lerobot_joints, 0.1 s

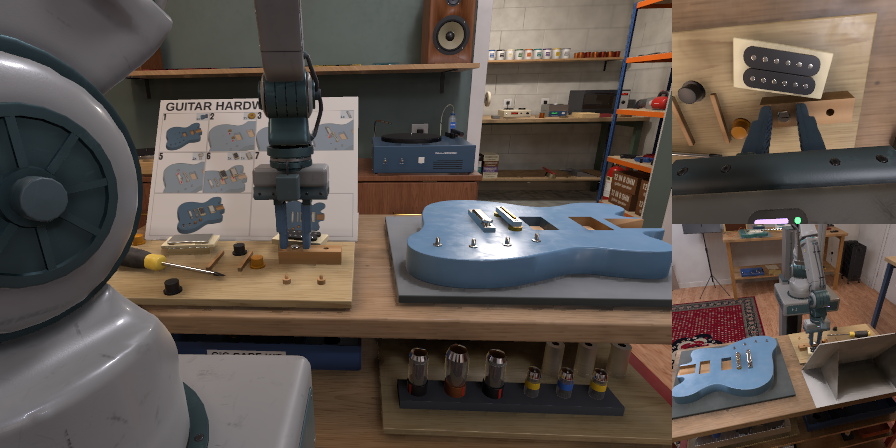R joints 24 33 19 116 -17 34 6, 503 -43 909, 0 0 -100, 1 -100 0, 26. Torso joints 547. Camera -96 -152 1134, 95 7 -31, 7 -100 -2
{"j1.pos": 24.0, "j2.pos": 32.5, "j3.pos": 19.3, "j4.pos": 116.4, "j5.pos": -16.6, "j6.pos": 33.9, "j7.pos": 6.1, "grip.pos": 23, "t1.pos": 547.4}

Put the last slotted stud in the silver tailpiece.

{"j1.pos": 23.9, "j2.pos": 32.5, "j3.pos": 19.2, "j4.pos": 116.4, "j5.pos": -16.6, "j6.pos": 33.9, "j7.pos": 6.2, "grip.pos": 10, "t1.pos": 547.3}
